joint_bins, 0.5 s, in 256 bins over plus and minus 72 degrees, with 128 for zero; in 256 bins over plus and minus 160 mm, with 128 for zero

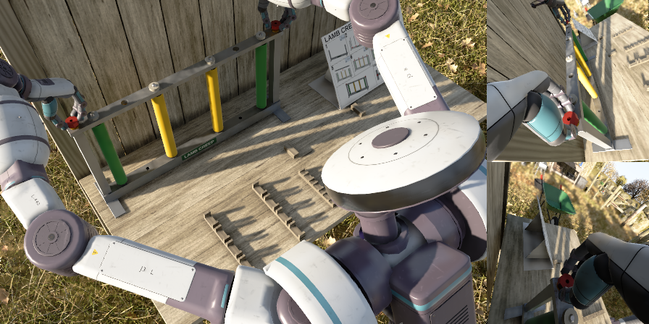R joints 137 23 -120 47 93 -115 137, 893 -364 405, 0 -1 -100, -54 -84 0, 23, tips 20 31 153, 33 77 155, 7 74 154. L joints 121 42 -77 52 115 -85 -63, 899 358 408, 2 0 -100, -28 96 0, 26, tips 23 -33 154, 34 -81 154, 9 -78 154. Torso joints 425. Base. Camera -99 435 1326, 51 -33 -80, -58 -82 -4

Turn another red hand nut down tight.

128 128 128 128 128 128 128 18 127 128 128 128 127 127 128 128 128 128 120 130 113 129 113 105 24 128 128 128 128 128 128 128 128 128 128 128 128 128
